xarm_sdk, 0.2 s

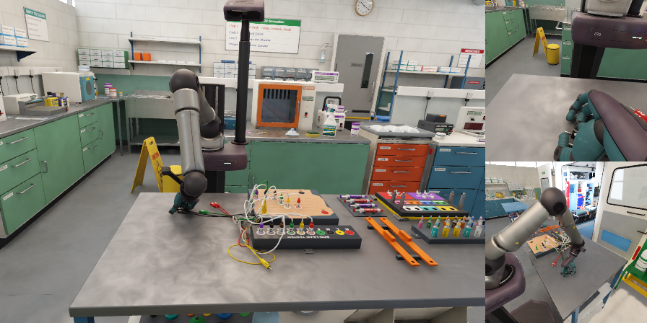R 393 -112 0, -17 -50 -85, -96 26 4, 11, tips 18 28 106, 18 66 108, 6 43 74, -10 41 65, -21 39 59. Base. Camera 1384 43 506, -95 9 -30, 7 100 5
arm.set_servo_cartesian([393.5, -112.5, 0.3, 177.6, -32.0, -104.0])
arm.set_gripper_position(98)
arm.move_thumb(17.7, 28.5, 106.4)
arm.move_index(17.7, 65.9, 107.9)
arm.move_middle(6.1, 43.3, 74.3)
arm.move_ring(-9.6, 40.7, 64.7)
arm.move_little(-21.2, 39.2, 59.5)
base.move(0.0, 0.0, 0.0)

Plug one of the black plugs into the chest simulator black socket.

arm.set_servo_cartesian([396.1, -103.3, -2.1, 177.7, -32.0, -104.0])
arm.set_gripper_position(101)
arm.move_thumb(17.7, 28.4, 106.4)
arm.move_index(17.5, 66.4, 107.7)
arm.move_middle(6.1, 43.3, 74.4)
arm.move_ring(-9.7, 40.7, 65.7)
arm.move_little(-21.0, 39.3, 59.5)
base.move(0.0, -0.1, 0.0)
